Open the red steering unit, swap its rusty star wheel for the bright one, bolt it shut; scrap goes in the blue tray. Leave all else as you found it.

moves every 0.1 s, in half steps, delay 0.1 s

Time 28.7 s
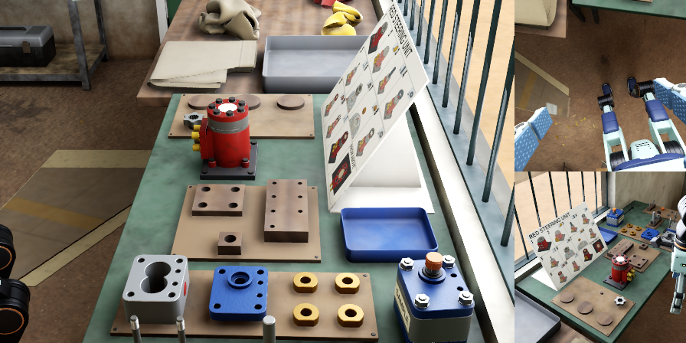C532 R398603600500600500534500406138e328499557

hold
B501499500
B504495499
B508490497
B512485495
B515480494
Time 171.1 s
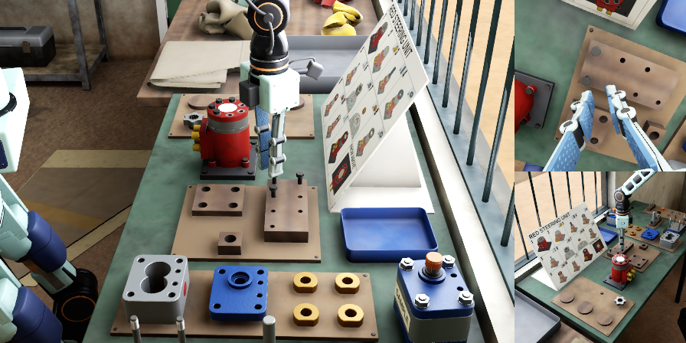C532 R500649505500600500531500405021e435521503

R456454552501608501500
R456454552500608503500
R456456552500608503500
R455456554500608503500
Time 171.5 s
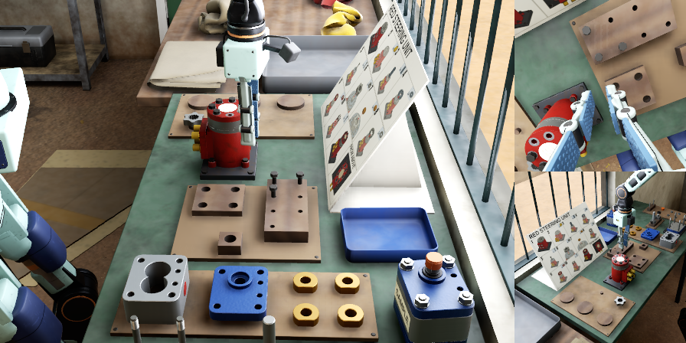C532 R491641515501600500461500408021e424513515

R455460554500608503500
R456470552500606503500
R458484551499604501500
R460494548499600501500
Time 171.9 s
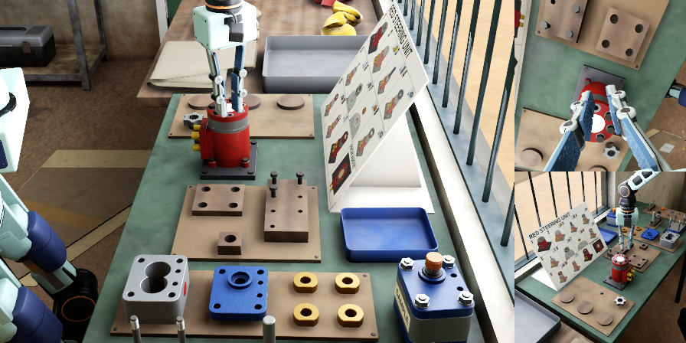C532 R482634526501600500407500464021e413509522

R468510536500576503500
R482522522501546501500
R493528510500522500500
R497528503
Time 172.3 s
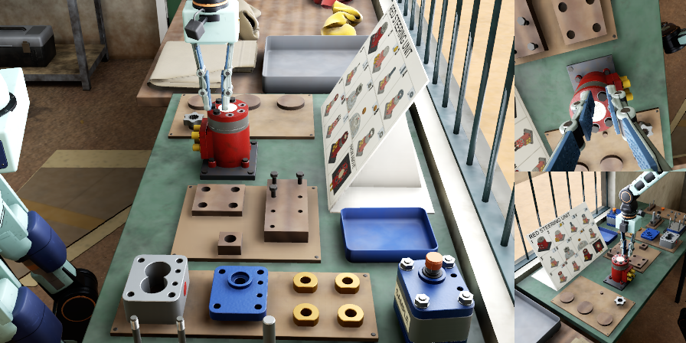C532 R477637532500600500400500503021e411509527

R500518500
hold
hold
R500500500500498500488
R501498499500488500500
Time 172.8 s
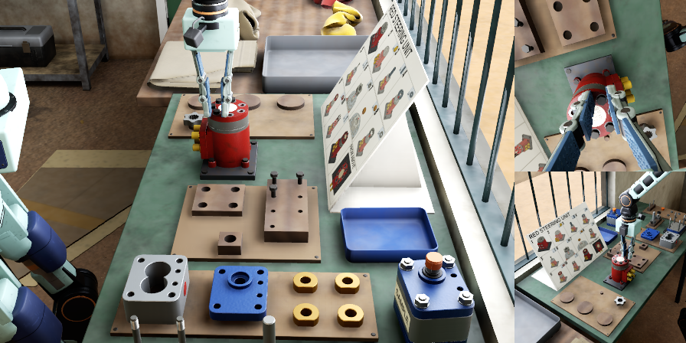C532 R477640532500600500400500503021e412510528

R503498500500454500500
R506498500500420500500
R507498501501404499500
R507498501501400499495
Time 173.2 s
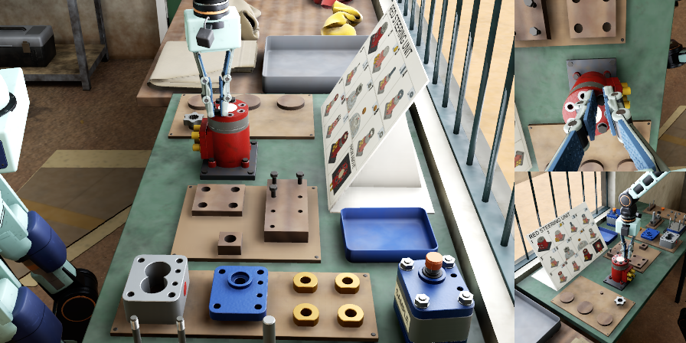C532 R478640532500600500407500462012e414509524

R506498503501402499495
R506498503500402500500
R504498504500400500500
R504498504501406499500
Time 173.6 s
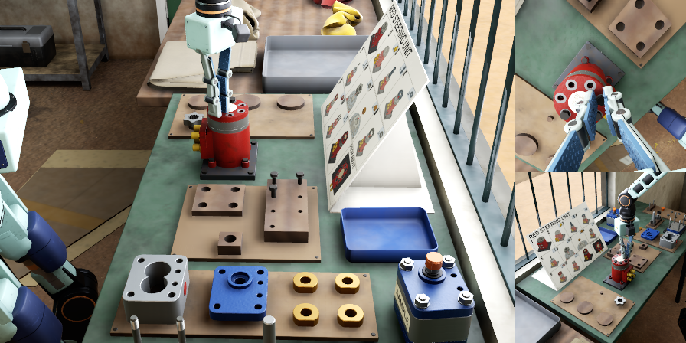C532 R479640533499600500458499409012e416509520

R503498503501442499500
R503498500501488499510
R501498496500546500507
R500498494500596500500
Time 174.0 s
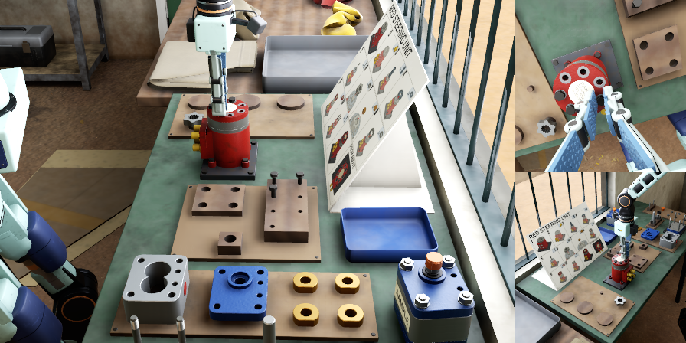C532 R479639533500600500486500401014e416509519

R496502496500618500500
R494502495500616500500
R493500496499616501500
R493500499499620501500e488504536
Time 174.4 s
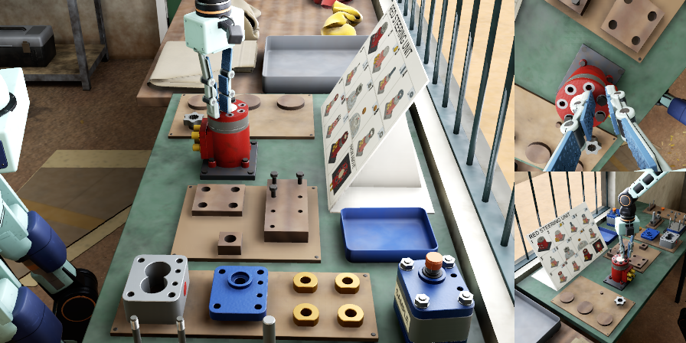C532 R478639532500600500416500446019e414509524

R494500500499620501500
R492502500500618500500
R492502500500618500500
R494500503499602501489
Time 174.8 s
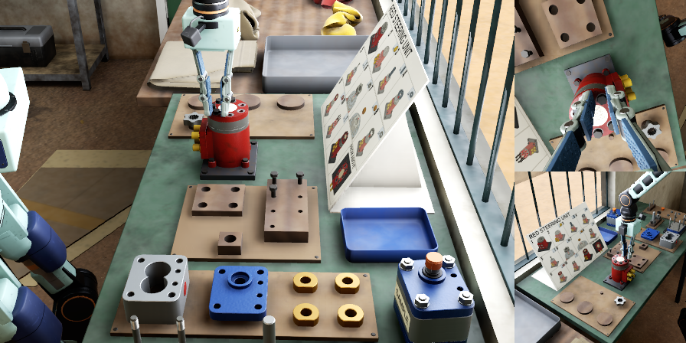C532 R477639531500600500410500543019e411510531

R500500503500518500500
R504500498500430500500
R506500497500388500500
R507500496501380499500
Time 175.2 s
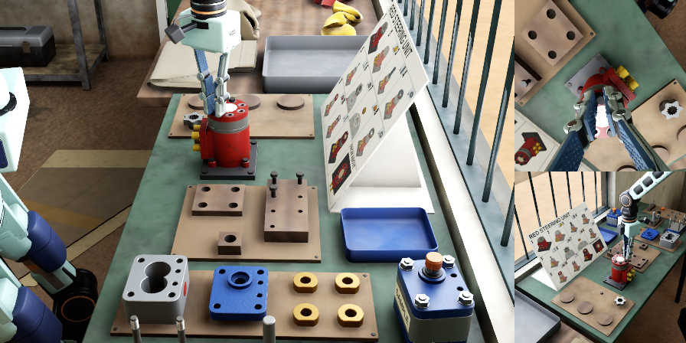C532 R477639532500600500404500527012e412510529

R508500497501382499495
R508498500501380499500
R508498500500382497500
R509498503500380497500
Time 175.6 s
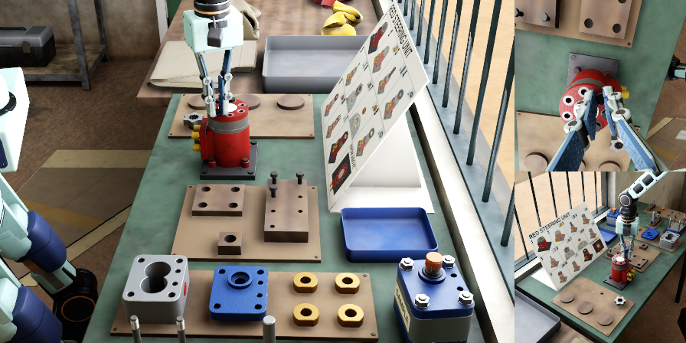C532 R478640532499600500419500442012e414509523

R509498503501380499500
R507498504501388499500
R506498503501434499500
R506498500500486497510
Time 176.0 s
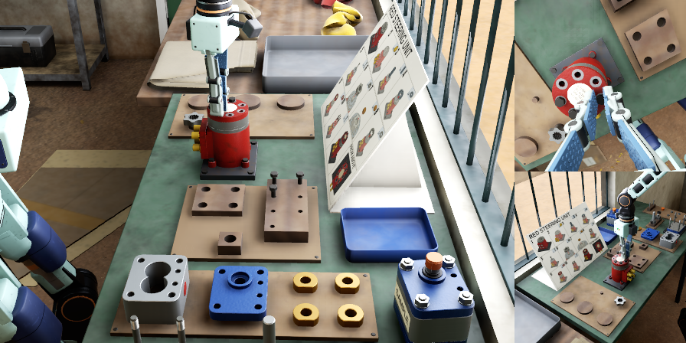C532 R479640533499600500488500401012e416509518

R504498496500546497507
R500500494500594500500
R497502494500616500500
R496502496500620500500
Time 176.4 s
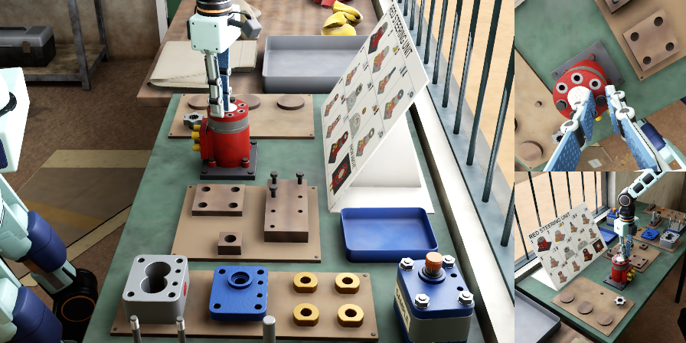C532 R479639532500600500447500415019e415509522

R493500496500616500500
R493500499499620501500
R493500499500620503500
R493500502500620500500
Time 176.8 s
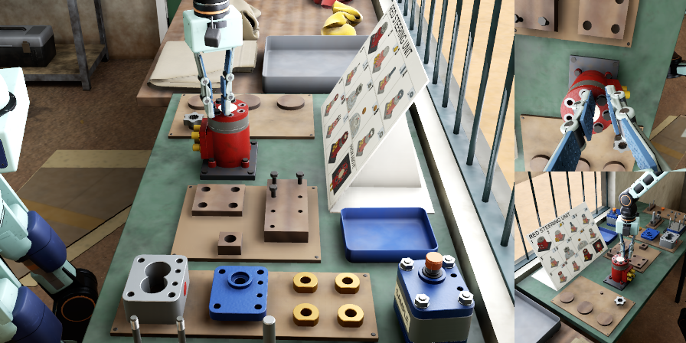C532 R478639532500600500400500499019e413510527

R493500502500620500500e484508540
R493502504499602501489
R499502501499520501500
R506500497500430500500
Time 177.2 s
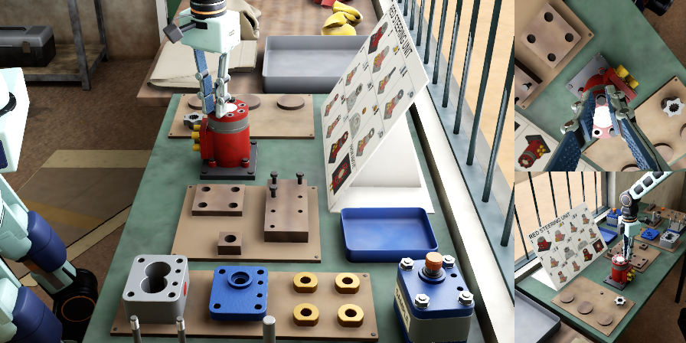C532 R476639532500600500420500560013e410511533

R506498497501386499500
R507498498501380499500
R507498498501382499495
R508498500501380499500
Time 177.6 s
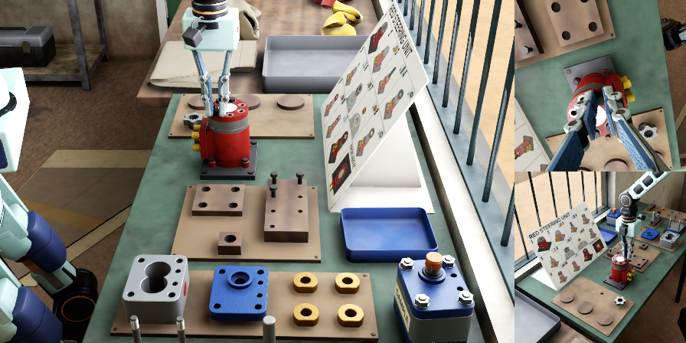C532 R478640532500600500401500483012e413510526

R507498501501380499500
R509498503501380499500
R507498504501382499500
R507498504501388499500
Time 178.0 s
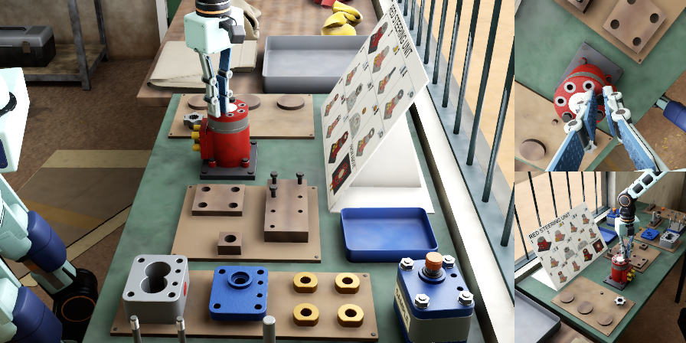C532 R479640533499600500453500412012e416509521

R506498503501432499500
hold
R504498498500498497500
hold
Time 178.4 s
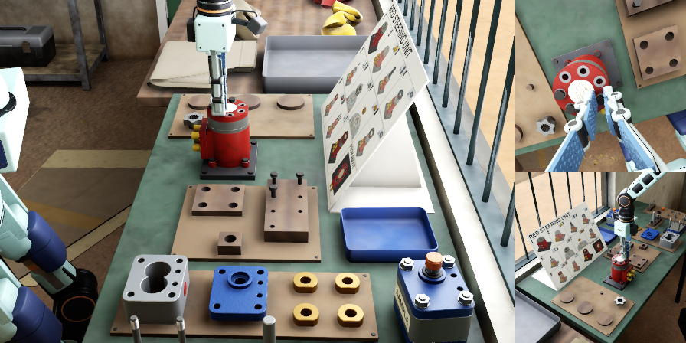C532 R479640533499600500492500400012e416509519

hold
R504498496500550500510
R501498493500600500507
R497500494500620500500
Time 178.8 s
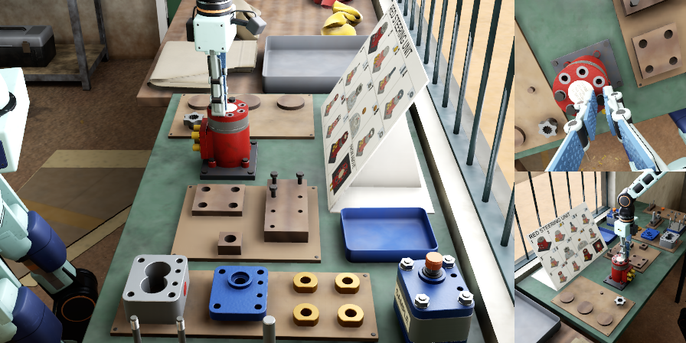C532 R479639532500600500458500409021e415509520

R493500496500622500500
R494502497500620500500
R494502497499620501500
R493500499499620501500
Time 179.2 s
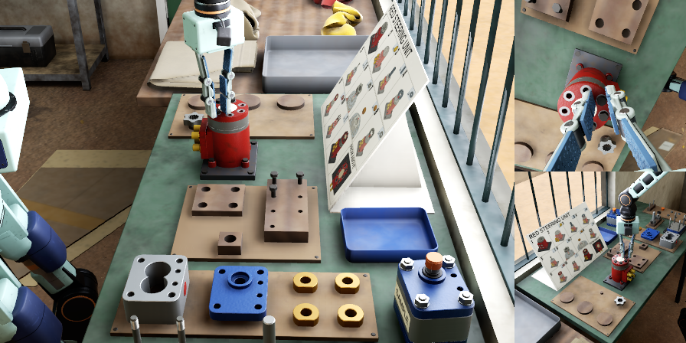C532 R478639531500600500403500476019e413510526

R493500502499620501500
R492502503499616501500
R494502503500600500489
R499500501500520500500
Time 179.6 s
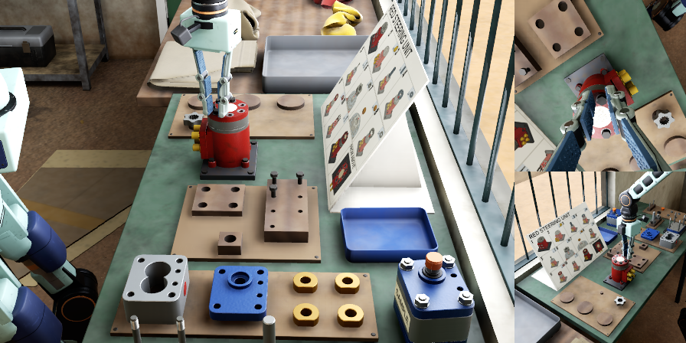C532 R477639532500600500414500551019e410511532

R503498497500430500500
R506498497500388500500
R507498498501382499500
R508498500501380499495
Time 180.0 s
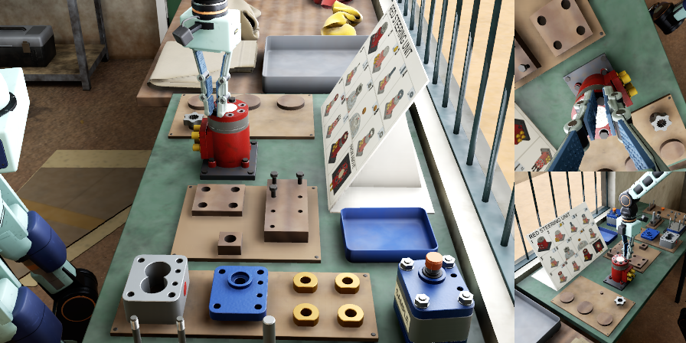C532 R477640532500600500400500504012e413510527

R508498500501382499500
R507498501501380499500
R509498503501380499500
R507498504501382499500
